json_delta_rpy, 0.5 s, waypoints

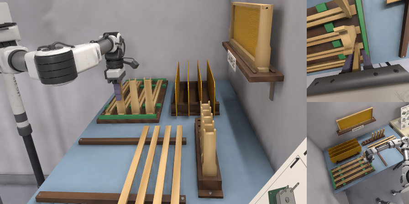R 586 153 104, 0 0 -100, 0 -100 0, 25. Base. Camera 872 -815 458, -14 92 -36, 99 12 -7

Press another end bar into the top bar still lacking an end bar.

{"arm": {"position": {"x": 0.2, "y": 0.0, "z": 43.6}, "rotation": {"roll": -0.1, "pitch": 0.0, "yaw": 0.1}}}
